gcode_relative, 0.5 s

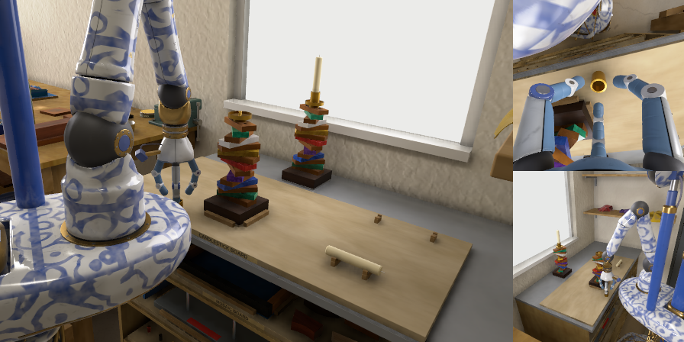R 259 184 74, 0 0 -100, 34 94 0, 50, tips 0 -32 147, 29 16 147, -29 16 146. Base. Camera -49 -721 499, 48 80 -36, 87 -49 5

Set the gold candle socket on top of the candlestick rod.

G91 G1 X1.3 Y0.7 Z-26.0 A0.0 B0.0 C0.0 S42.9
M100 (thumb) 0.0 2.2 -0.8
M100 (index) -3.3 -1.8 -1.2
M100 (middle) 2.3 -0.8 -0.8
